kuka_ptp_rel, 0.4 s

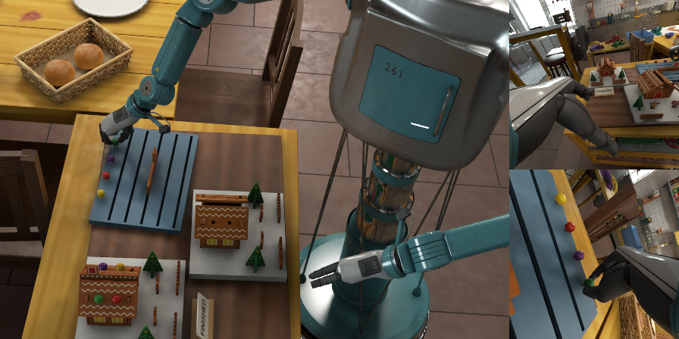R joints 27 68 -78 61 19 -31 89, 304 -672 51, -21 -22 -95, 76 -65 -1, 5, tips 15 33 124, 16 61 125, 7 43 70. L joints 62 31 -77 78 94 -41 3, 499 45 242, -30 -40 -87, -79 61 -1, 96, tips 15 12 123, 21 -106 124, 4 -106 125. Torso joints 442. Base. Camera 1497 279 1624, -61 -28 -74, -49 87 8

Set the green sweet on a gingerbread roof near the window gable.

R: PTP_REL {A1 1.43, A2 7.26, A3 1.38, A4 14.28, A5 1.77, A6 -8.03, A7 -1.39}
R: GRIP(0.0)
R: SET_middle({middle_x 0.1, middle_y 0.1, middle_z -3.2})
L: PTP_REL {A1 -0.01, A2 -0.01, A3 0.02, A4 -0.05, A5 0.04, A6 -0.01, A7 -0.07}
